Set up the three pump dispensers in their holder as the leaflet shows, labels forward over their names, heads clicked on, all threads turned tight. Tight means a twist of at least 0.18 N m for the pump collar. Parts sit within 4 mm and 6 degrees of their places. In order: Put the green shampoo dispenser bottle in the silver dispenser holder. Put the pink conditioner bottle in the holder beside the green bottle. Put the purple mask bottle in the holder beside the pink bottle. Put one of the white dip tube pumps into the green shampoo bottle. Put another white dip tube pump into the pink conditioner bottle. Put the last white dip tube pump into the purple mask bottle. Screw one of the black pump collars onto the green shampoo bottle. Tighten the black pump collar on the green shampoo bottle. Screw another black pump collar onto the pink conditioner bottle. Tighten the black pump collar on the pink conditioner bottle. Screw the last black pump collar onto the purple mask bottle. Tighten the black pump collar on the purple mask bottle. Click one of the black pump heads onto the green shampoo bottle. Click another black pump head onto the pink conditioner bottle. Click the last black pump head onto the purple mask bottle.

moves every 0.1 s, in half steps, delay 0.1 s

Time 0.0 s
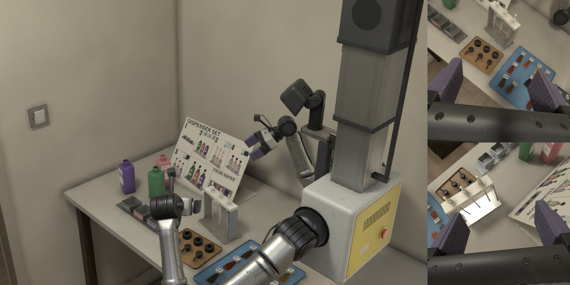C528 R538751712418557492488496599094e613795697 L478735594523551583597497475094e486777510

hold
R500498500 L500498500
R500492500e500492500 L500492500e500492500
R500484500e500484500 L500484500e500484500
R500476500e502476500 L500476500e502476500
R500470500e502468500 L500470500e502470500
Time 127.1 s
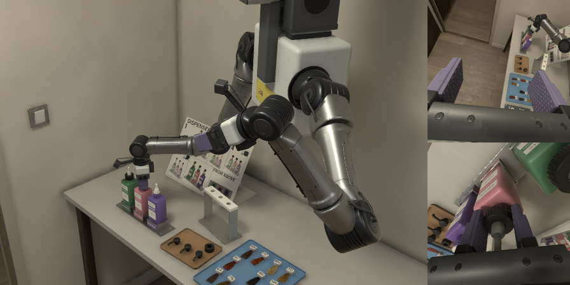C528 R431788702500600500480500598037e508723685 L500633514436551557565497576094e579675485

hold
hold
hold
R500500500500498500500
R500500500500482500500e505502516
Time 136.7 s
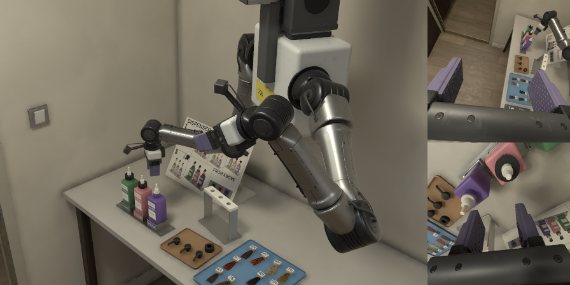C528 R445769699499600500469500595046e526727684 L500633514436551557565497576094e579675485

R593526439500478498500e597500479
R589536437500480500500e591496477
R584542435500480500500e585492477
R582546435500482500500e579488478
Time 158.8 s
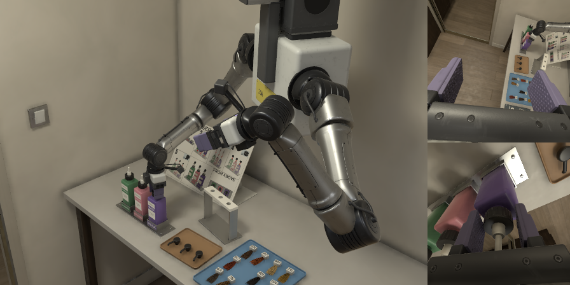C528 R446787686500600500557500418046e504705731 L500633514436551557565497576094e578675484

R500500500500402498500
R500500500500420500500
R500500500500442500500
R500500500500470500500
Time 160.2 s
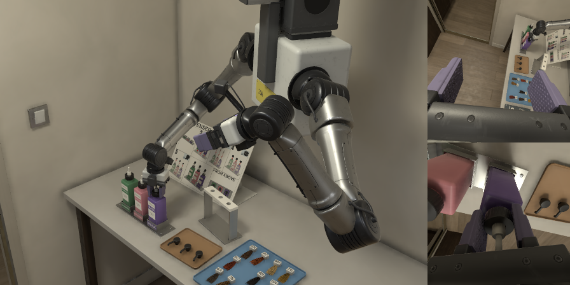C528 R446787686500600500595500469038e499701733 L500633514436551557565497576094e578675484

R500500500500532500495
R500500500500558500500
R500500498500586500500
R500500498500600500500
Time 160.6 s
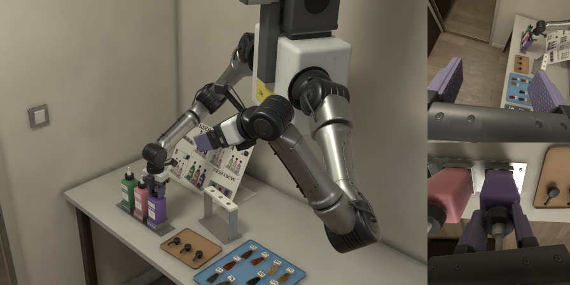C528 R446787686500600500573500432037e502704732 L500633514436551557565497576094e579675484

R500500500500604502500e525520487
R500500500498606502500
R500500500498606500500
R500500500500606500500
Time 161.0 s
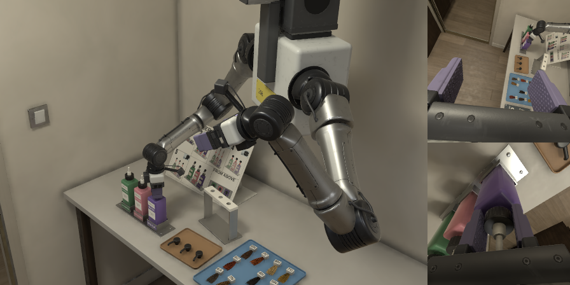C528 R446787686500600499502499400037e508709728 L500633514436551557565497576094e579675485

R500500500500606500500
R500500500500606500500
R500500500500606500500
R500500500502606500500
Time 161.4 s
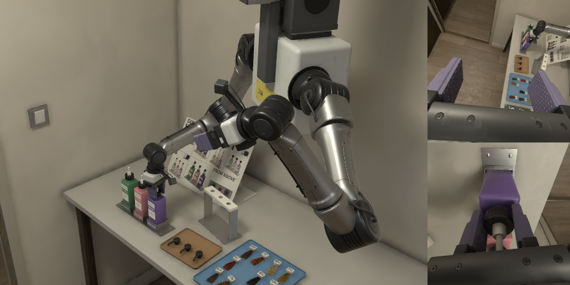C528 R446787686500600499429500430037e515715721 L500633514436551557565497576094e579675485

R500500500502606500500
R500502500500606500500
R500502500500606500500e525524451
R502500500500604500500
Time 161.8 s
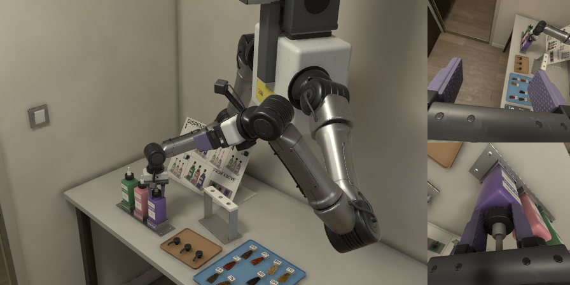C528 R446788686500600500400500503037e522721710 L500633514436551557565497576094e579675485

R502500500500598500500
R500500498500584500500
R500500498500566500500
R500500498500556500500e504506468
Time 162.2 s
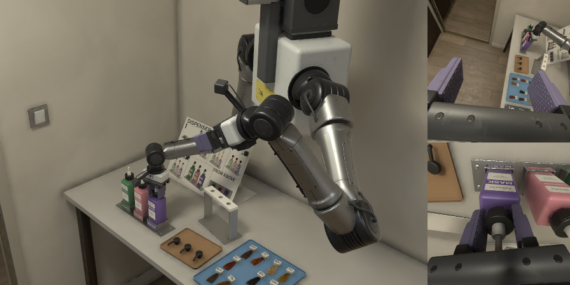C528 R446788686499600500419500558037e525725700 L500633514436551557565497576094e579675485

R500500498500552500500
R500500500500550498500
R500500500500546500500
R502500500500534500500e504506468
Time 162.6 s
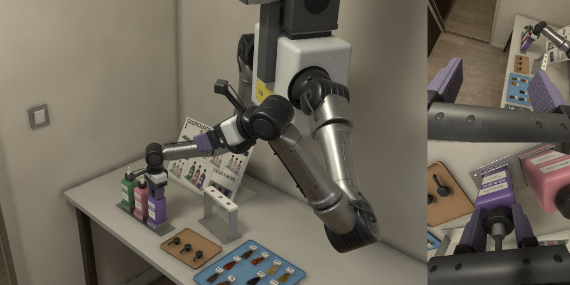C528 R446788686500600500450500586038e526726692 L500633514436551557565497576094e579675485

R500500500500516500500
hold
R500500500
hold
R500500500500500500510
R500500500500500500509
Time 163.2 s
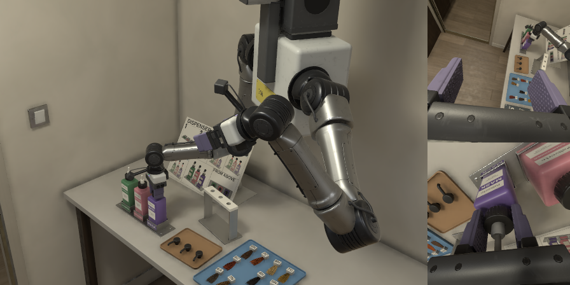C528 R446788686500600500456500590037e526727689 L500633514436551557565497576094e579675485

hold
hold
R500500500500490500500
R500500500500474500500
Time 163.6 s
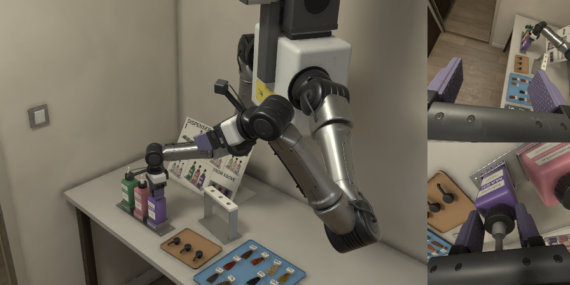C528 R446788686500600500456500590047e526727689 L500633514436551557565497576094e579675485

R500500500500450500500
R500500500500424500500
R500500502500420500500
R500500500500438500500
